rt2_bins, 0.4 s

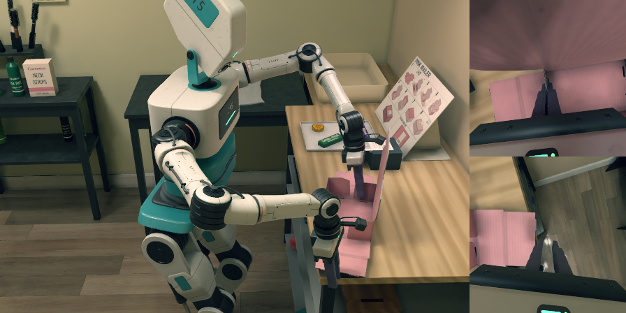R 521 -298 29, 16 3 -99, -13 -99 -5, 24. L 562 120 36, 21 -7 -97, -1 -100 7, 2. Base. Camera 563 -1318 1031, -25 82 -52, 96 28 -3

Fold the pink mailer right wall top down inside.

0 128 142 128 131 129 128 207 128 128 128 127 128 128 254 128 128 128
